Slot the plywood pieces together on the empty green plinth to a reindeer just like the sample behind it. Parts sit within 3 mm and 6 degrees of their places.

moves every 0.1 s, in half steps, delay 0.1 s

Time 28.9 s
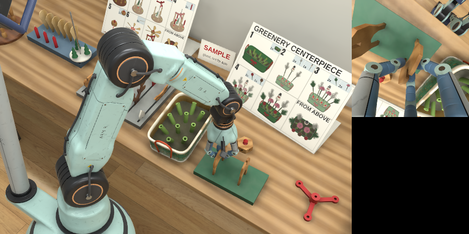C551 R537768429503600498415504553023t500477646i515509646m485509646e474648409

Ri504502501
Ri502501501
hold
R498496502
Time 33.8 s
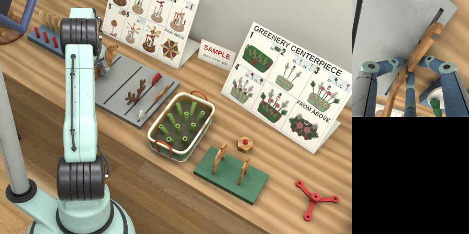C551 R423782535500600500416500554029t500477646i519512647m481511647e436677460

hold
hold
Rt500504500i496497500m504497500
hold
Rt500504500i496497500m504497500
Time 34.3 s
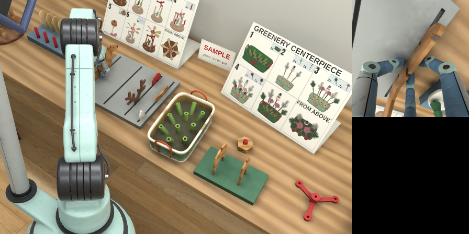C551 R423783535500600500416500554022t500480646i516509647m484509647e436677460

Rt500504500i495497500m505498500
Rt500504500i495497500m505498500
Rt500504500i495497500m505498500
Rt500504500i495497500m505497500
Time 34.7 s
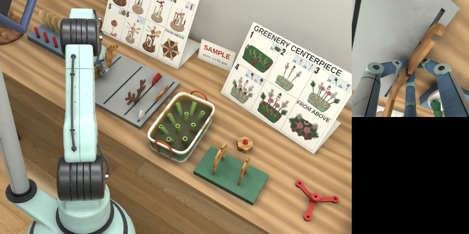C551 R423783535500600500416500554011t500485646i511506647m489507647e436677460

Rt500504500i495497500m505497500
Ri495497499m505497499
Rt500499500i494496499m500499499
Rt500506497i493495496m506495496
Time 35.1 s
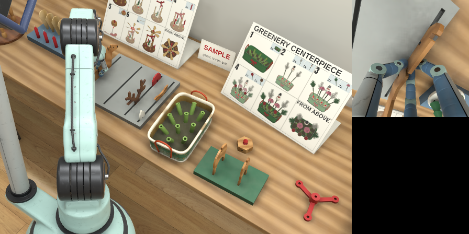C551 R423783535500600500416500554006t500486647i507505647m492505647e436677460

Rt500515492i484490488m516490489
Rt500523487i475485479m526485480
Rt500523486i475484477m526485478
R500492500t500523486
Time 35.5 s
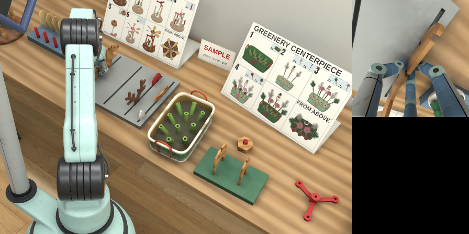C551 R423783535500600500416500554001t500488646i505504646m495504645e436677460

R500482500
R504462499500502500500m525485479
R509436494500504500500
R524420478500510500500
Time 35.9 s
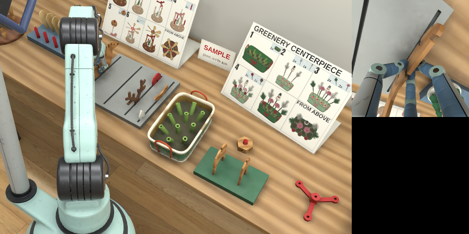C551 R424772534500600501417500556001t500488646i505504646m495504645e437673457

R547416456498518500500
R568422439498526500500
R578436429498530500500
R585450424498532500500
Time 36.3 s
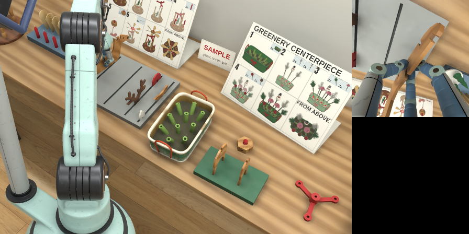C551 R439757521500600500430500571001t500488646i505504646m495504645e444659443

R588462420498532500500
R590468417498534498500
R590474419498536498500
R590478421496536499500
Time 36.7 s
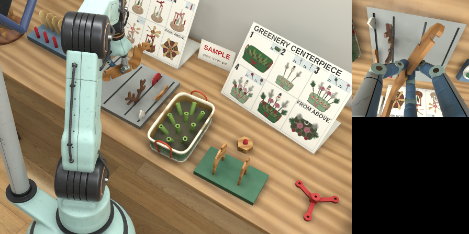C551 R459750503500600500450500587001t500488646i505504646m495504645e450649427

R590482421496536499500
R588486420498536500500
R587490422498536498500
R587492422496536497500
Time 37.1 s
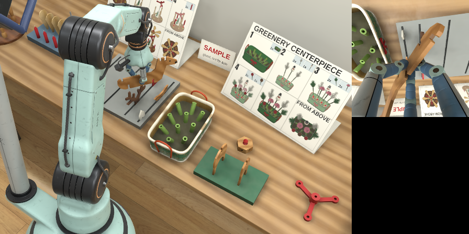C551 R478747486500600499475501597001t500488646i505504646m495504645e453644415

R587492422496536499500
R587494422498536500500
R587496422498536498500
R588498420496536497500
